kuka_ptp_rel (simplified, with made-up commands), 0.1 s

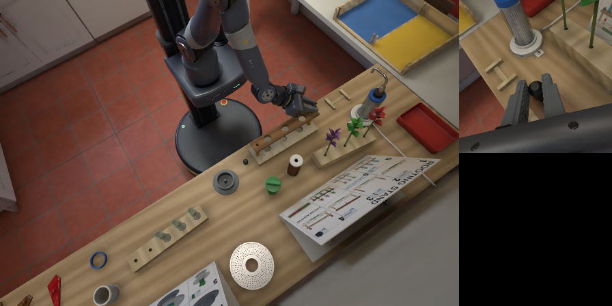R joints -14 39 114 -66 -41 -150, 476 239 951, 42 72 -56, 86 -50 0, 19. Torso joints 531. Base. Camera 820 -246 1815, -39 14 -91, 53 84 -10

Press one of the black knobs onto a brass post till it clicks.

PTP_REL {A1 0.03, A2 0.68, A3 0.01, A4 0.68, A5 -0.30, A6 -0.94}
GRIP(0.0)
